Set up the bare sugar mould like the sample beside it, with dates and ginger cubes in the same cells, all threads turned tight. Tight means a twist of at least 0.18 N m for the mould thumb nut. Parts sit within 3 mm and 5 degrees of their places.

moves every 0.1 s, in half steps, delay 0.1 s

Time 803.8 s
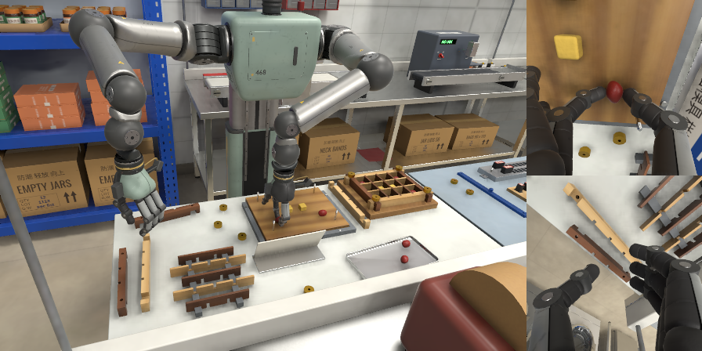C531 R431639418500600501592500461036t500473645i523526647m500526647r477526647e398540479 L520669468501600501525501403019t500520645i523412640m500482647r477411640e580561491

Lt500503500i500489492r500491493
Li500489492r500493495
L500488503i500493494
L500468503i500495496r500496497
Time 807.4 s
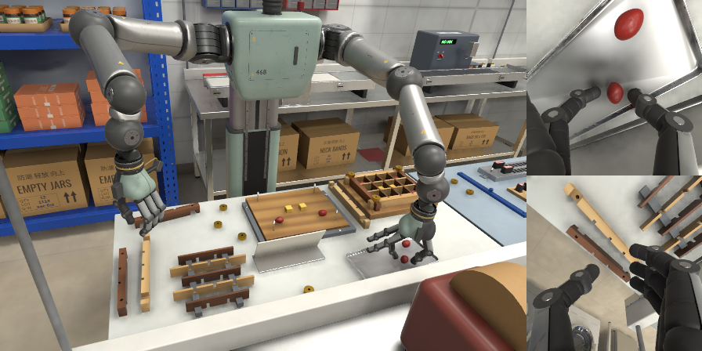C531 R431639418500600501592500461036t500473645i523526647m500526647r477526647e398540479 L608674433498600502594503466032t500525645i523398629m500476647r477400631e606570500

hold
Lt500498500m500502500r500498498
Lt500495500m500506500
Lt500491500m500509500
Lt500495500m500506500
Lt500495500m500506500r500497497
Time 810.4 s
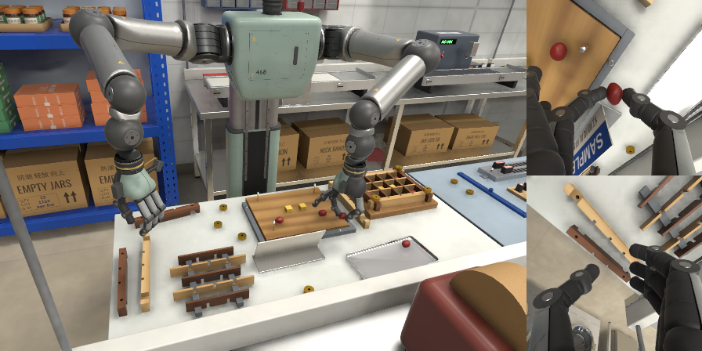C531 R431639418500600501592500461036t500473645i523526647m500526647r477526647e398540479 L564657460500600501569501427016t500518645i523413641m500484647r477413641e614553504

L413498555500530500500
L414498554502530501500
L413498555502530501500
L413498555500530500500e438500473
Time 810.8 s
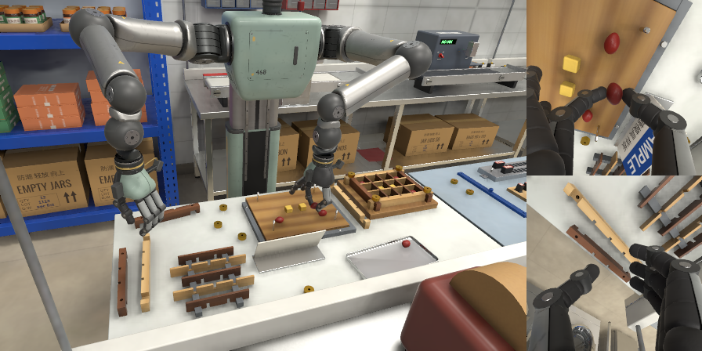C531 R431639418500600501592500461036t500473645i523526647m500526647r477526647e398540479 L545657472500600501550501414016t500518645i523413641m500484647r477413641e606553499

L416500555500528500500e433498473
L416504555500524500500
L418506552499518502500
L430512545499510502500
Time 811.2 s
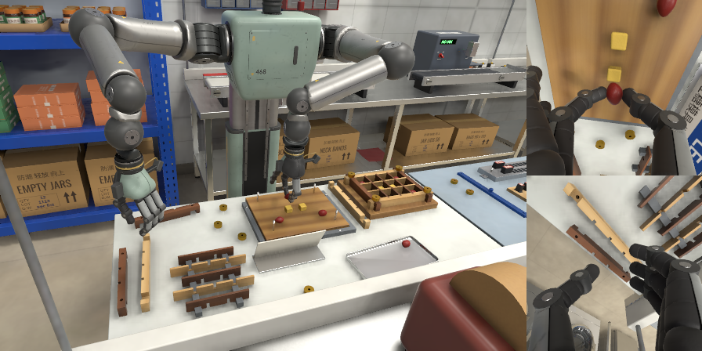C531 R431639418500600501592500461036t500473645i523526647m500526647r477526647e398540479 L526658484501600501531501405016t500518645i523413641m500484647r477413641e591554494

L447518536500504500500
L469524522
L487524511
L499514504
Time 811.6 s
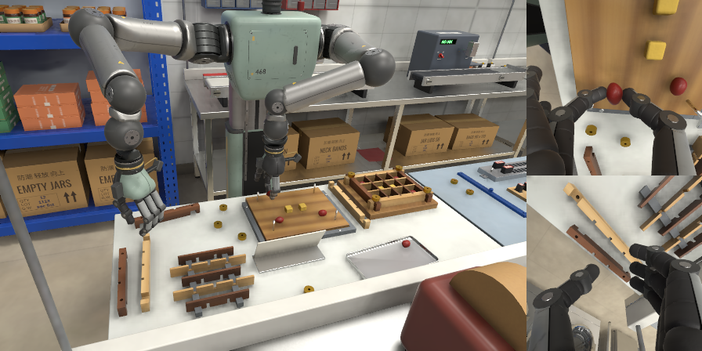C531 R431639418500600501592500461036t500473645i523526647m500526647r477526647e398540479 L514662491501600501526501403016t500518645i523413641m500484647r477413641e580558491

hold
hold
L500498503
L500500503
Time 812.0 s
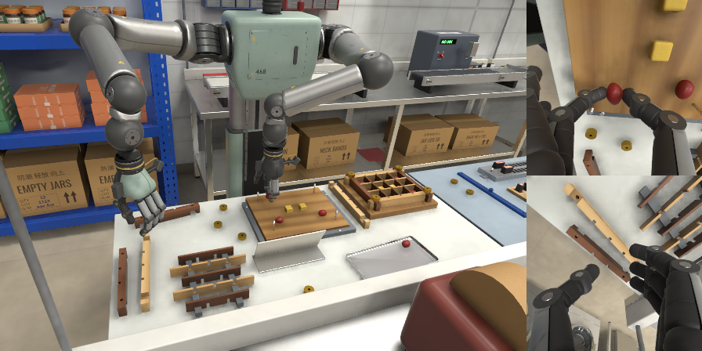C531 R431639418500600501592500461036t500473645i523526647m500526647r477526647e398540479 L514664492500600501526501403016t500518645i523413641m500484647r477413641e580560491

L500512503
L502524501500498500500
L502528501
L502524504
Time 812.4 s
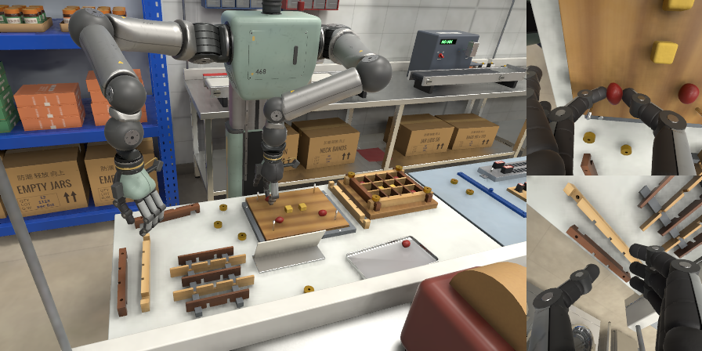C531 R431639418500600501592500461036t500473645i523526647m500526647r477526647e398540479 L513667492500600501527501404016t500518645i523413641m500484647r477413641e579562491

L500512503
hold
hold
hold
Lt500498500m500504499
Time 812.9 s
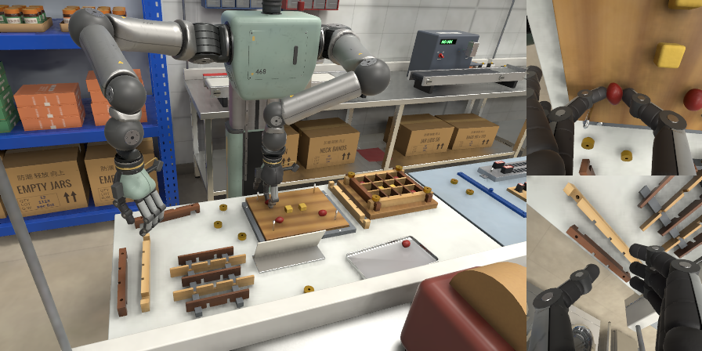C531 R431639418500600501592500461036t500473645i523526647m500526647r477526647e398540479 L513670492500600501527501404016t500518645i523413641m500484647r477413641e579564492

Lt500501500m500501500
Lm500499500
hold
Lt500501500m500499500
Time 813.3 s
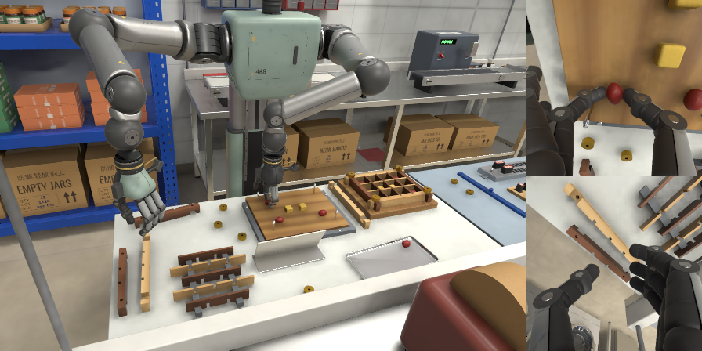C531 R431639418500600501592500461036t500473645i523526647m500526647r477526647e398540479 L513670492500600501527501404018t500519645i523413641m500483647r477413641e579564492

Lm500499500
Lt500505500i500499499m500495500r500499499
Lt500505500i500492495r500492495
Lt500504500i500489493r500488492
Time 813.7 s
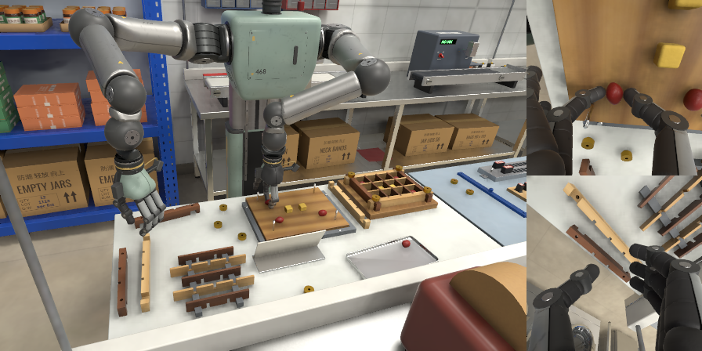C531 R431639418500600501592500461036t500473645i523526647m500526647r477526647e398540479 L513670492500600501527501404023t500522645i523413640m500480647r477413640e579564492

Li500488492r500489491
Li500492493r500493494
Li500495495r500496496
L500488503r500498498
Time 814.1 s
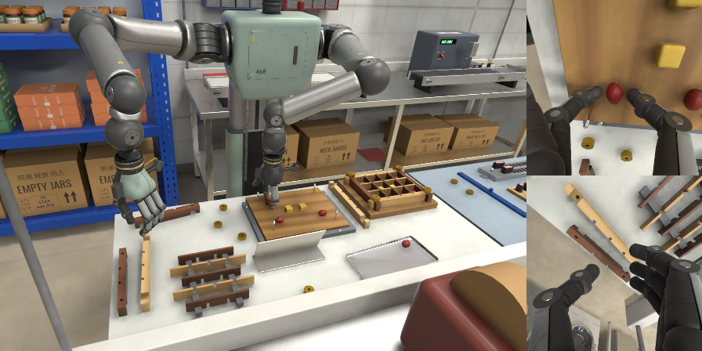C531 R431639418500600501592500461036t500473645i523526647m500526647r477526647e398540479 L513670492500600501527501404029t500524645i523400632m500478647r477403634e579564492

L500468503i500498498
L508452499i500498498
L521442495504500501500
L542444486506498502500t500501500i500498498m500498500
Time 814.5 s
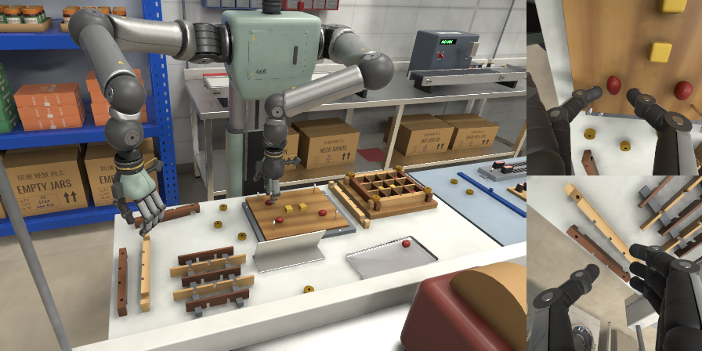C531 R431639418500600501592500461036t500473645i523526647m500526647r477526647e398540479 L514662491500600502527501404029t500524645i523403634m500478647r477404635e580560491

L569456476506498502500
L591472467505498504500e581468524
L604484462505496504500
L611492460504494501500
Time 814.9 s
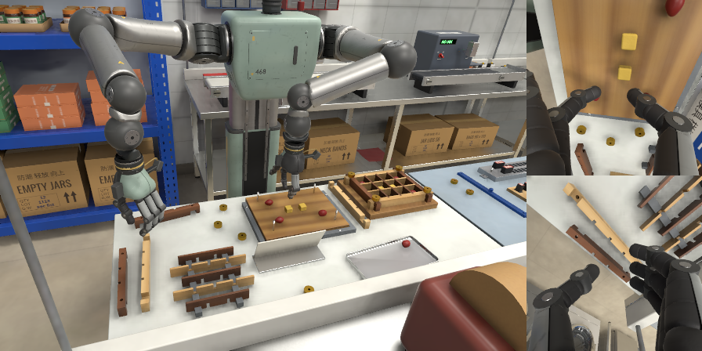C531 R431639418500600501592500461036t500473645i523526647m500526647r477526647e398540479 L530654485499600506529506404031t500525645i523405635m500476647r477405635e595553495

L612496458504494501500i500495496
L611500460504494501500
L614500459504494501500
L614500459503494502500i500496496
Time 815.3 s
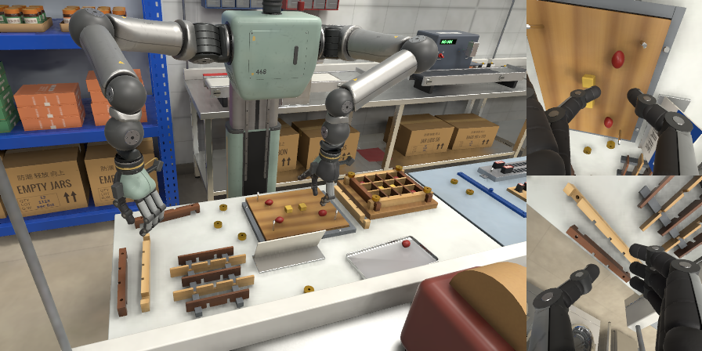C531 R431639418500600501592500461036t500473645i523526647m500526647r477526647e398540479 L555654475498599510533510406031t500525645i523401633m500476647r477405635e612550503

L612500458503494502500i500497497
L614500459504494501500i500497497e520492517
L614498459504494501500
L611498460503494502500
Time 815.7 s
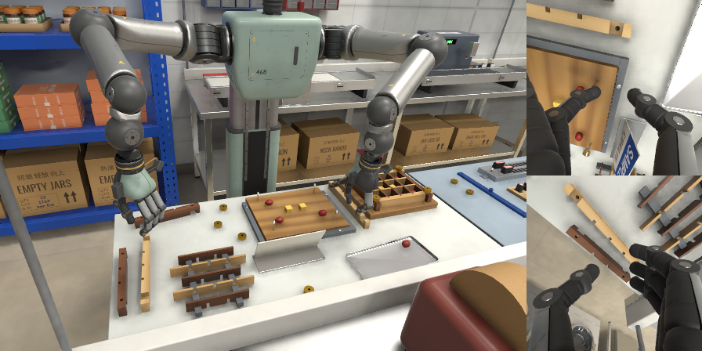C531 R431639418500600501592500461036t500473645i523526647m500526647r477526647e398540479 L579654465496599514537515408031t500525645i523401632m500476647r477405635e621549509

L611500460503494502500
L610506461504494501500
L603510464504496501500
L587516469
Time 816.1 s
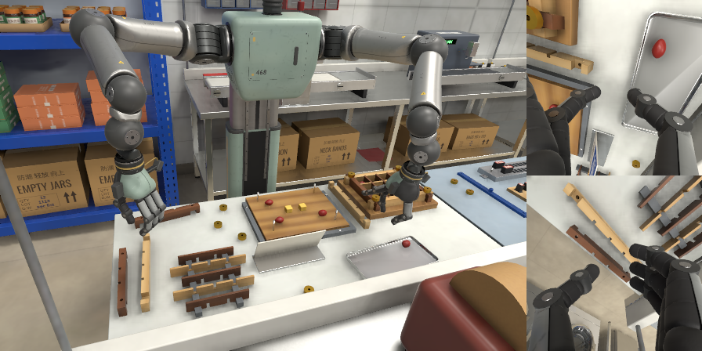C531 R431639418500600500592500461036t500473645i523526647m500526647r477526647e398540479 L603654456493598518541520411031t500525645i523401632m500476647r477405635e622550510

L569524476503498500500
L548526485503500500500
L522526494
L507520500
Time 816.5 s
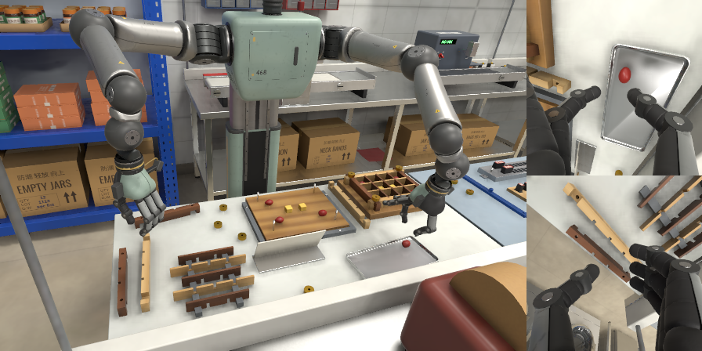C531 R431639418500600501592500461036t500473645i523526647m500526647r477526647e398540479 L616660450492597521541523412031t500525645i523401632m500476647r477405635e614556504

L502510504
hold
hold
L498514503
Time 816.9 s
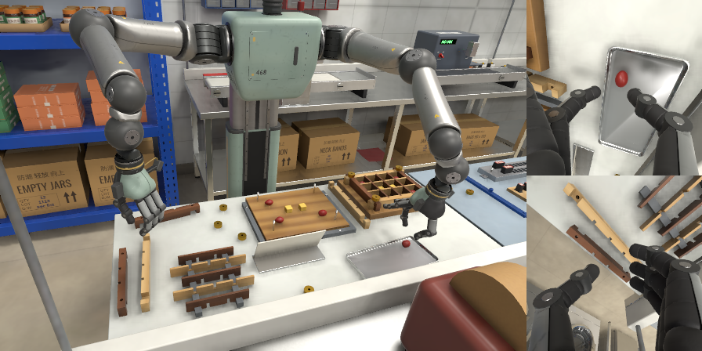C531 R431639418500600501592500461036t500473645i523526647m500526647r477526647e398540479 L616662450492597521542522412031t500525645i523401632m500476647r477405635e613558503

L498532503
L496542505
L499540504
L499534504
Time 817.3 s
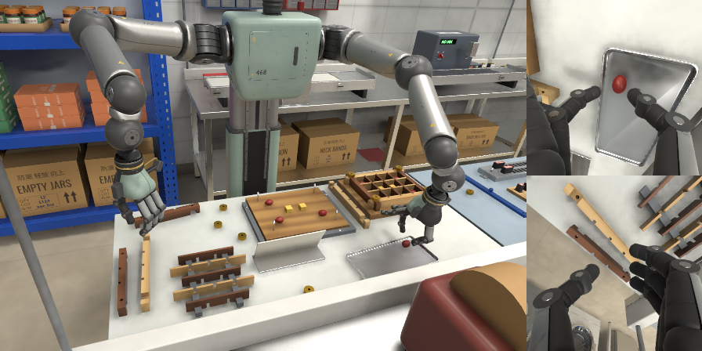C531 R431639418500600501592500461036t500473645i523526647m500526647r477526647e398540479 L616669450492597521542523412031t500525645i523401632m500476647r477405635e611563502

L499524504e480534493
L502512504
hold
Lt500501500
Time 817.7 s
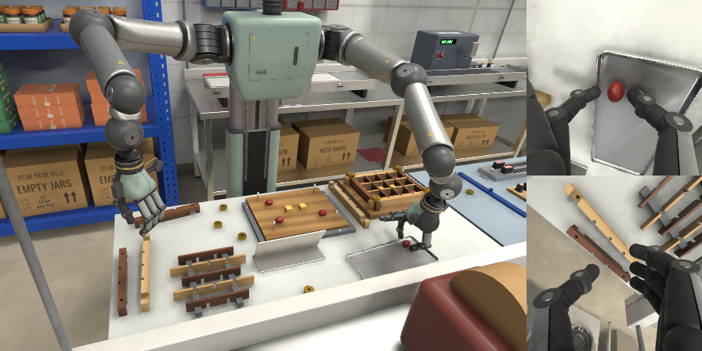C531 R431639418500600501592500461036t500473645i523526647m500526647r477526647e398540479 L616674450492597521542522412031t500525645i523401632m500476647r477405635e609568502

L499500504t500499500m500503499r500493494
Lt500495500m500506499
Lt500492500
Lt500496500m500505500
Lt500496500m500504500
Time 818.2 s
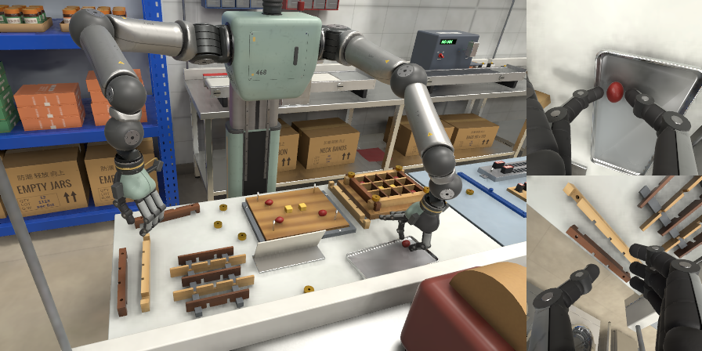C531 R431639418500600501592500461036t500473645i523526647m500526647r477526647e398540479 L616674450492597521542522412023t500521645i523401632m500480646r477400632e609568502

Lt500496500m500504500
Lt500499500m500501500
Lt500497499i500498498m500505498r500499499
Li500501501m500507497r500502502
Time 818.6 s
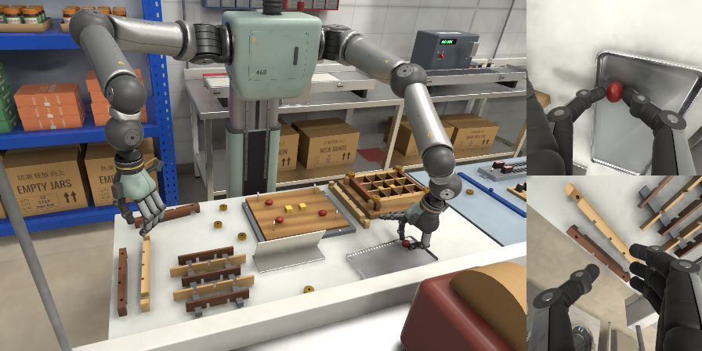C531 R431639418500600501592500461036t500473645i523526647m500526647r477526647e398540479 L615674450492597521542522412018t500518645i523401632m500483647r477400631e609568502

Lt500496499i500503502m500508498r500504503
Li500503503m500506498r500504503
Li500503502r500503503
Li500505504r500505504
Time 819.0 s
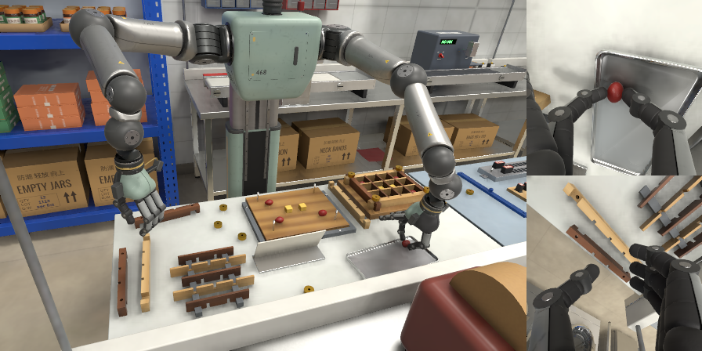C531 R431639418500600501592500461036t500473645i523526647m500526647r477526647e398540479 L615674450492597521542522412016t500518645i523404635m500484646r477404635e609568502

L501494506r500504503
L498476506r500502501
L494458508499498502500t500496498i500499499
L480450520
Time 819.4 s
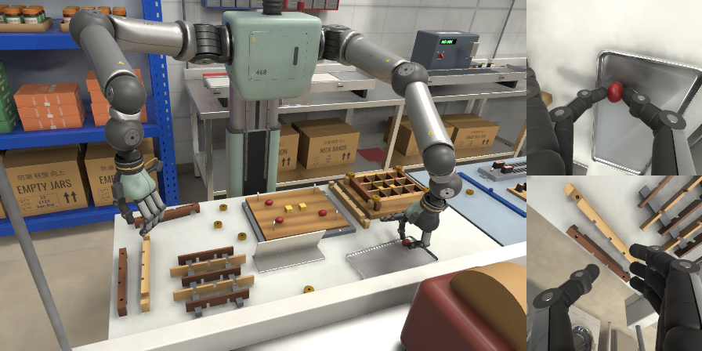C531 R431639418500600501592500461036t500473645i523526647m500526647r477526647e398540479 L615672450492597521541522412016t500518645i523408638m500484646r477409639e610567502

L463450535
L442460549502504501500
L427470560502506501500
L416480565500508500500
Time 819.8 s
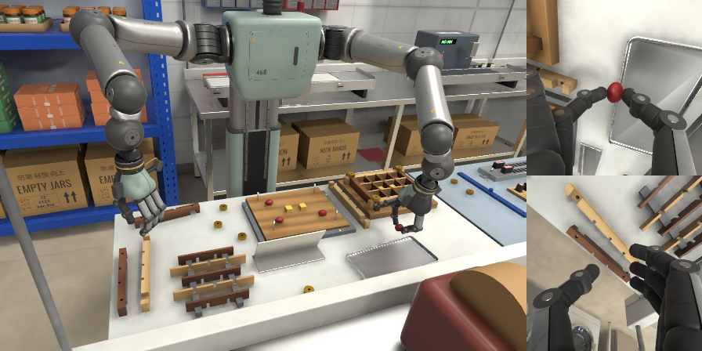C531 R431639418500600501592500461036t500473645i523526647m500526647r477526647e398540479 L608662456492598520541522411016t500518644i523409639m500484646r477411640e621557509

L413486568500508500500e523486519
L415492569502508501500e512494511
L415494566502508501500e503498502
L413494568502508501500
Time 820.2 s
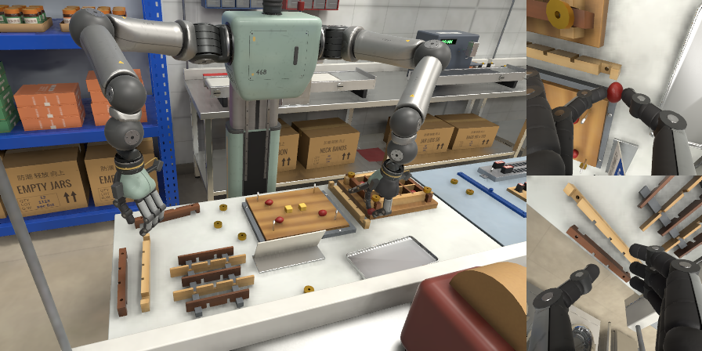C531 R431639418500600501592500461036t500473645i523526647m500526647r477526647e398540479 L590659471494598520535521409016t500517644i523409639m500484646r477411640e627554514

L413494568502508501500
L416494568502508501500
L416494568500508500500
L419496564500506500500
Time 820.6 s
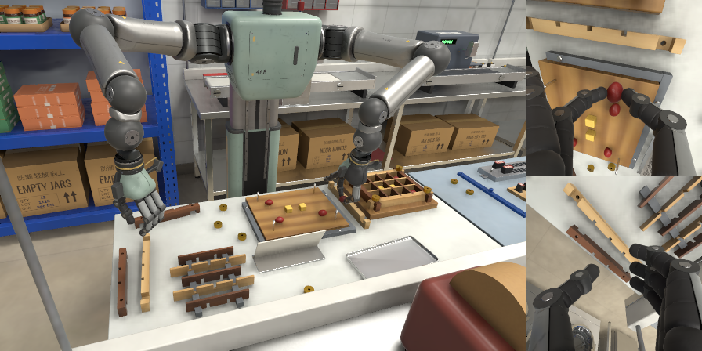C531 R431639418500600501592500461036t500473645i523526647m500526647r477526647e398540479 L571658485495598520530521407016t500517644i523409639m500484646r477412640e626555513

L421502564502506501500
L432508557e469514475
L447514546500502500500
L469520529
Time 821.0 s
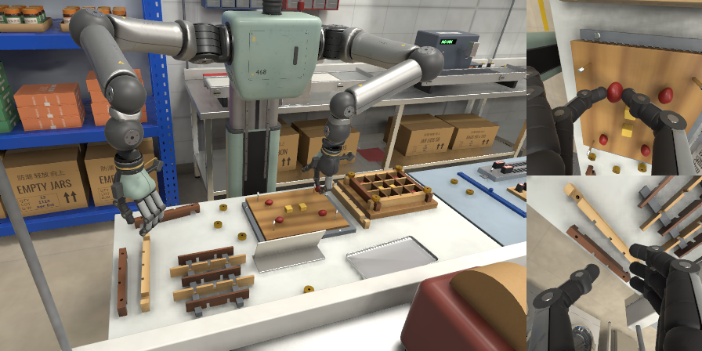C531 R431639418500600501592500461036t500473645i523526647m500526647r477526647e398540479 L554659499496598520526521406016t500517644i523409639m500484646r477412640e620558508

L487522515
L498514506
L500504503
hold
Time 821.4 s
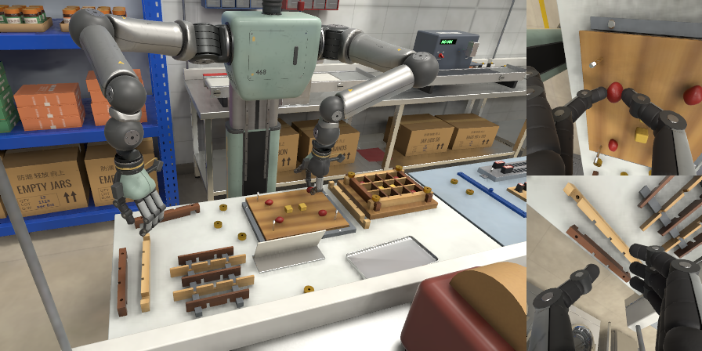C531 R431639418500600501592500461036t500473645i523526647m500526647r477526647e398540479 L550663503496598520525520405016t500517644i523409639m500484646r477412640e617561506

hold
L502512501499502502500
L502526501
L502528501
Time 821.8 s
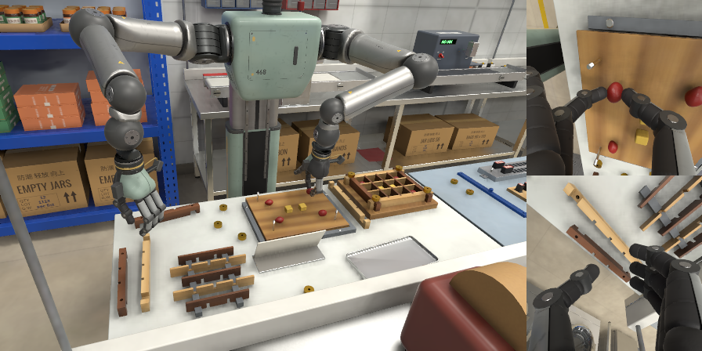C531 R431639418500600501592500461036t500473645i523526647m500526647r477526647e398540479 L549665502496598520524520405016t500517644i523409639m500484646r477412640e617562506

L502522501
L502512504
L500504503
hold
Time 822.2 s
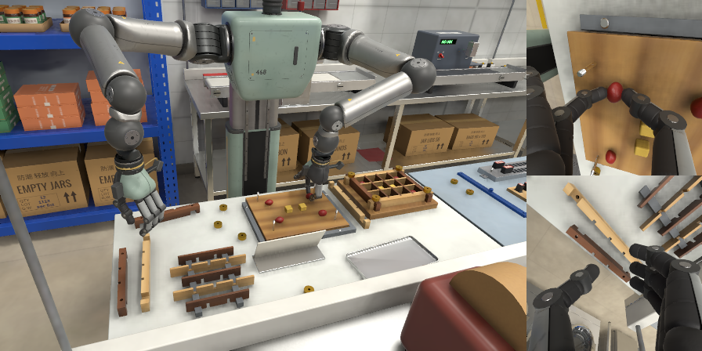C531 R431639418500600501592500461036t500473645i523526647m500526647r477526647e398540479 L550669502496598520524520405016t500517644i523409639m500484646r477412640e616566506

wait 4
L502498501
hold
hold
L502500501
hold
Lt500498499i500498499m500503499r500497498
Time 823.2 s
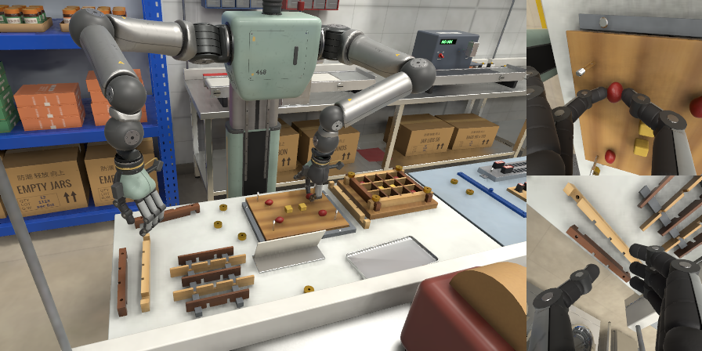C531 R431639418500600501592500461036t500473645i523526647m500526647r477526647e398540479 L550669502496598520524520405016t500517644i523409639m500484646r477412640e616566506

Lt500499500i500499500m500501500r500499500
Lt500501500m500499500
hold
Lt500502500m500499500r500501500
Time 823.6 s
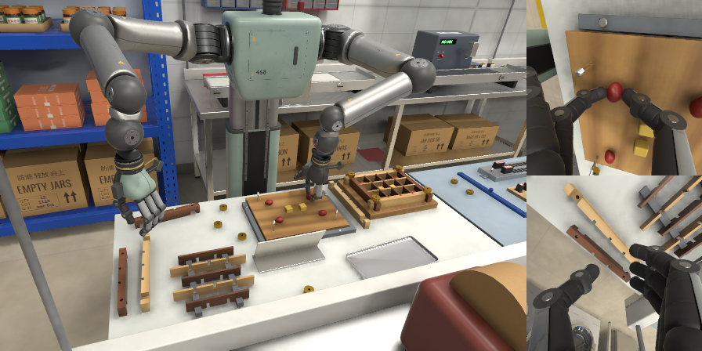C531 R431639418500600501592500461036t500473645i523526647m500526647r477526647e398540479 L550669502496598520524520405017t500518644i523409639m500483647r477411640e616566506

Lm500499500r500502501
Lt500504500m500496500r500503502
hold
Lt500503500i500494496r500494496
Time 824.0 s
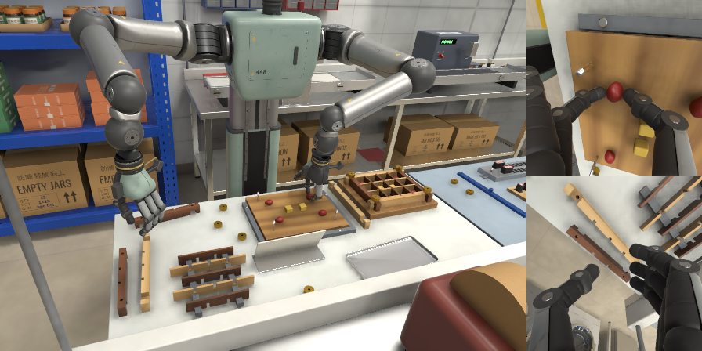C531 R431639418500600501592500461036t500473645i523526647m500526647r477526647e398540479 L550669502496598520524520405021t500520645i523410639m500481647r477413641e616566506

Lt500502500m500498500r500489492
R502508504500492500500e500512497 L503488502t500502500i500493495
R502528504498478496500t500505499i500497499m500497499r500497499e493528500 L505470504
R499548504497456493500t500501500i500499500m500499500r500499500e494536498 L515458503497500500500i500495496r500495496
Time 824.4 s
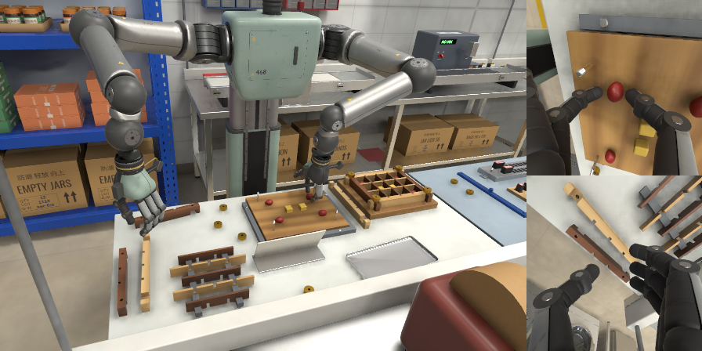C531 R431640418500600500593500463036t500473645i523526647m500526647r477526647e398541479 L550668502496598520524520405027t500523645i523405635m500478647r477405636e617565506

R499564504497432493500t500503500i500498500m500498500r500498500e500542493 L534456507494498498500i500496496r500495496
R502568504499426494500t500510497i500495499m500495499r500495499e507546487 L560454509491492496500i500496496
R504566505500438493500t500500501i500500501m500500501r500500501e509542487 L583450511488484496500i500496496r500497497
R504554505499460494500i500500501m500500501r500500501e510534490 L598448515488478496500i500496496
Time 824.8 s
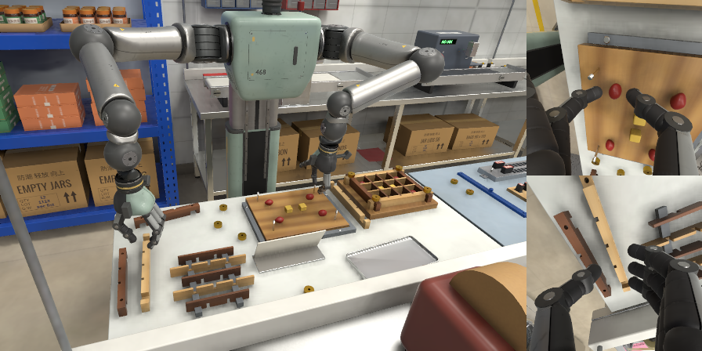C531 R431653419505600501600495507029t500477644i523524646m500524646r477524646e397550478 L557659503497599515527515405028t500524645i523402633m500478647r477399631e624558511

R502538504500482497500e509530491 L607446516489474495500i500496496
R500520503e506514492 L605448515492474494500r500496497
R498510503e505504496 L604450514492474494500r500496496e556464603
Rt500499500e505502494 L591458511490480493500r500497497e542460592
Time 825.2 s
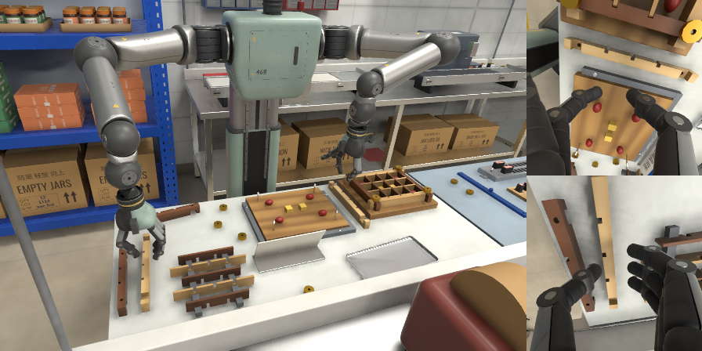C531 R431663419507600503596492525031t500475645i523524647m500524647r477524647e398555477 L580647505498600506545506411028t500524645i523403634m500478647r477400632e642549533

L577464509490486493500e528468577
R502496501 L559472508492492494500i500496497
L542480506
L525488503
